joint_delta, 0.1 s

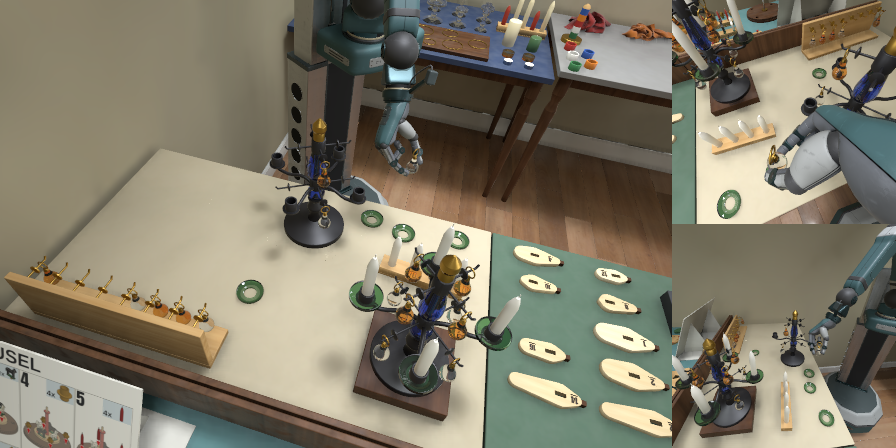R joints 36 24 117 6 80, 535 -294 205, 62 28 -73, -10 -90 -43, 13, tips 15 27 124, 15 64 126, 7 45 63. Torso joints 651. Base. Camera 953 -917 785, -48 48 -73, 64 76 8

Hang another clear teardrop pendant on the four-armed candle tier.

R534444550541489487t500509498i502490497m500500500 B500500500
